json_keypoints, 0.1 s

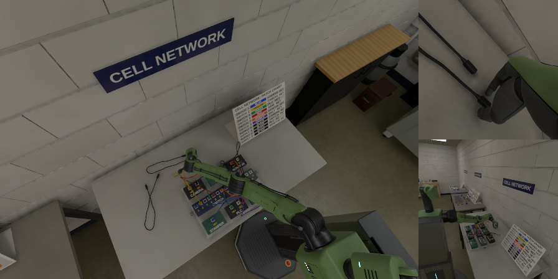R 343 -745 866, -31 2 -95, -7 -100 0, 14, tips 15 26 125, 16 67 126, 6 43 74, -10 40 66. Base. Camera 455 -303 2116, -19 -38 -91, -92 40 2
{"arm": {"points": [380.8, -747.7, 979.5, 344.2, -728.4, 865.6, 341.9, -762.4, 865.7], "thumb": [15.1, 26.3, 124.6], "index": [15.5, 67.3, 125.8], "middle": [6.4, 43.4, 74.2], "ring": [-9.9, 40.2, 65.5]}, "base": [0.0, 0.0, 0.000]}

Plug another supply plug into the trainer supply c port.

{"arm": {"points": [381.0, -748.2, 979.1, 344.2, -731.6, 865.2, 342.3, -760.0, 865.3], "thumb": [15.2, 32.3, 124.6], "index": [15.5, 62.3, 125.8], "middle": [6.2, 43.2, 74.0], "ring": [-9.9, 40.2, 65.6]}}
